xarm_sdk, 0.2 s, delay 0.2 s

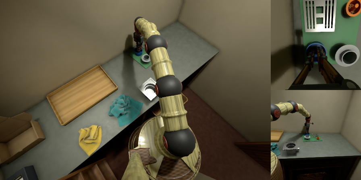R 865 67 58, 1 0 -100, -77 -64 -1, 9. Base. Head -6 65. Camera 44 186 927, 41 -5 -91, -11 -99 0
arm.set_servo_cartesian([865.3, 66.6, 58.3, -179.6, -0.2, -50.6])
arm.set_gripper_position(61)
base.move(0.0, 0.0, 0.0)
head.move(-6.0, 64.9)

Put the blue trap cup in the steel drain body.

arm.set_servo_cartesian([864.9, 65.8, 81.7, -179.7, -0.2, -50.6])
arm.set_gripper_position(43)
base.move(0.0, 0.1, 0.0)
